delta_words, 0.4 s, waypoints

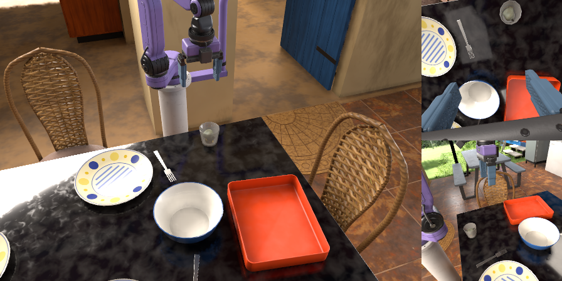R -33 535 886, -6 100 6, 93 3 37, 94. Camera 918, 0 66 75, 100 0 0

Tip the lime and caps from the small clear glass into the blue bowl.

R right 57 down 130 away 75 tipaway 15 ccw 15 tipleft 13
